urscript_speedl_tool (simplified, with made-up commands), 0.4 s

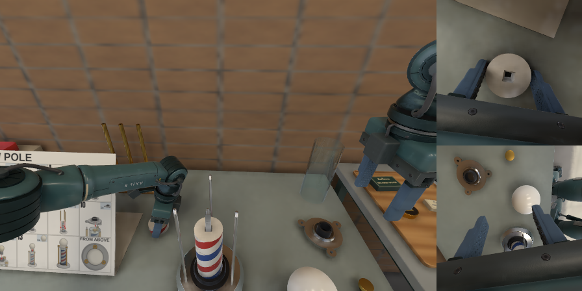R 267 255 250, 0 100 -1, 4 -1 -100, 64. L -181 529 405, -31 95 -2, -5 0 100, 63. Base. Head -8 32. Camera 545, 0 53 85, 100 0 0

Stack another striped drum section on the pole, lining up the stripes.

right: speedl(in_tool([0.000, 0.000, 0.000, 0.00, 0.00, 0.00]), a=5)
right: rq_move(106)
left: speedl(in_tool([0.000, 0.000, 0.000, 0.00, 0.00, 0.00]), a=5)
left: rq_move(125)
set_base([0.000, 0.000, 0.000])
set_head([0.00, 0.00])
